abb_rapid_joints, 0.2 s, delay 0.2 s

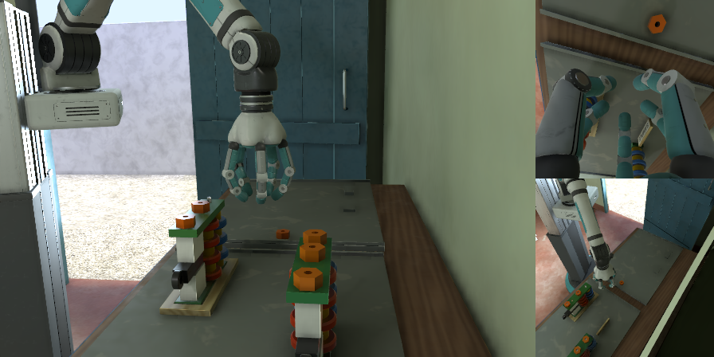R joints 53 44 92 0 45 9, 415 -465 134, -1 0 -100, 48 -88 0, 45, tips 0 -31 147, 30 -10 147, 18 25 147, -18 25 147, -29 -9 147. Torso joints 771. Base. Camera 213 -1340 358, 24 95 -22, 97 -25 -3
MoveAbsJ [52.5,43.7,91.7,-0.5,44.6,9.4], vmax, fine, tool0;
g_MoveTo 44.9;
Set_thumb [0.0,-30.5,146.8];
Set_index [29.6,-9.7,146.8];
Set_middle [17.7,24.6,146.8];
Set_ring [-17.9,24.6,146.8];
Set_little [-28.7,-9.0,146.5];
Set_torso [771.3];
Set_base [0.0,0.0,0.0];

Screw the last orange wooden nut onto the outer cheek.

MoveAbsJ [44.4,47.9,93.2,-0.3,38.6,1.4], vmax, fine, tool0;
g_MoveTo 45.0;
Set_thumb [0.0,-30.9,147.4];
Set_index [29.8,-9.7,146.8];
Set_middle [17.6,24.5,146.9];
Set_ring [-18.5,25.3,146.7];
Set_little [-29.0,-9.2,146.7];
Set_base [0.0,0.2,0.0];
